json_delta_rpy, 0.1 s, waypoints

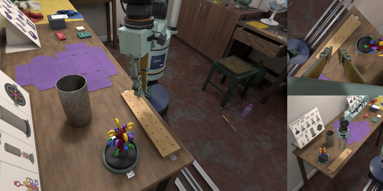R 595 -423 148, 10 5 -99, 55 -84 1, 26. Base. Camera 1030 -699 579, -61 42 -67, 49 87 8

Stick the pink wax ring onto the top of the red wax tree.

{"arm": {"position": {"x": -37.8, "y": 18.1, "z": -17.4}, "rotation": {"roll": 5.2, "pitch": -7.2, "yaw": -15.6}}, "base": {"forward": 0.2, "left": 0.0, "turn_left": 0.0}}
